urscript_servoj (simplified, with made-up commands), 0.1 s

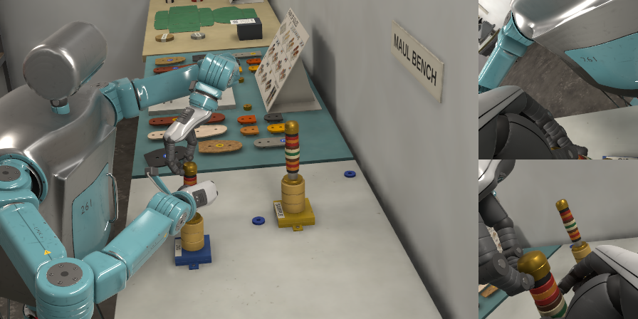R joints 87 48 -83 126 99 -23 53, 384 33 170, -53 74 -41, 81 58 0, 13, tips 15 29 124, 15 70 126, 6 45 63. L joints 111 32 -73 110 128 -79 -42, 372 41 228, 2 -1 -100, 56 83 0, 2, tips 20 -38 122, 20 -48 122, 4 -61 125. Torso joints 193. Base. Camera 844 -1277 902, -23 87 -43, 97 23 -5
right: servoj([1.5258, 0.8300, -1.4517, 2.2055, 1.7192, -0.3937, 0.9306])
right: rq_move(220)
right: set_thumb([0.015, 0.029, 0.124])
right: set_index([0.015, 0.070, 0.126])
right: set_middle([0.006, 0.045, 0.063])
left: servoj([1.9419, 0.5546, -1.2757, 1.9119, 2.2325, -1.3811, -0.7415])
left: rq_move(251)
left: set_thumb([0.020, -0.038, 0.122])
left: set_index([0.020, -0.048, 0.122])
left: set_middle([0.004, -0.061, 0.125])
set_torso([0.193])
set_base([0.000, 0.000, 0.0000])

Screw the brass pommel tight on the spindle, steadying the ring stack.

right: servoj([1.5281, 0.8261, -1.4590, 2.2150, 1.7054, -0.3902, 0.9461])
right: rq_move(255)
right: set_thumb([0.017, 0.042, 0.120])
right: set_index([0.018, 0.052, 0.121])
left: servoj([1.9212, 0.3912, -1.2622, 1.7261, 2.3271, -1.6528, -1.1343])
left: rq_move(255)
left: set_thumb([0.018, -0.055, 0.115])
left: set_index([0.020, -0.040, 0.118])
left: set_middle([0.004, -0.052, 0.122])
